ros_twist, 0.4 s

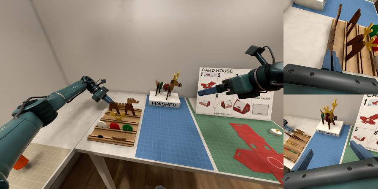R 490 -210 252, 66 39 -64, 51 -86 0, 110. L 599 295 49, 0 -73 -69, -100 -1 1, 3. Base. Camera 119 15 432, 84 14 -52, 16 -99 0

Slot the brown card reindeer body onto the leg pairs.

right_twist: {linear: {x: 0.000, y: 0.000, z: 0.000}, angular: {x: 0.00, y: 0.00, z: 0.00}}
right_gripper: {position: 0.110}
left_twist: {linear: {x: 0.009, y: 0.000, z: 0.120}, angular: {x: 0.01, y: 0.00, z: 0.44}}
left_gripper: {position: 0.000}
cmd_vel: {linear: {x: 0.000, y: 0.000}, angular: {z: 0.000}}
